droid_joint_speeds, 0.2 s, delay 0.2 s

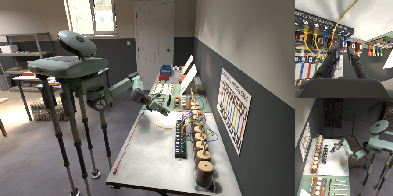R joints -77 105 78 134 -59 -100 79, 688 184 965, 53 57 -62, -73 68 0, 20. Torso joints 601. Base. Camera 1137 -781 1501, -49 79 -38, 86 51 -3

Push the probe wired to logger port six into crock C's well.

[-0.52, 0.12, -0.16, -0.04, -0.60, 0.04, -0.10, 0.83, -0.003, 0.000, 0.000, 0.00]
